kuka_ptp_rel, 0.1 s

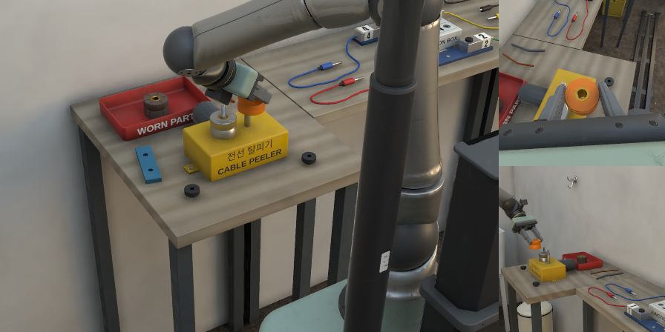R joints 26 0 59 121 -49 77 -59, 410 43 166, 28 -69 -66, -93 -38 0, 49. Torso joints 391. Camera -680 709 911, 70 -42 -58, -51 -86 1

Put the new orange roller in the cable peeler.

PTP_REL {A1 -0.57, A2 3.18, A3 -0.76, A4 -2.95, A5 -1.36, A6 2.83, A7 0.90}
GRIP(38.8)
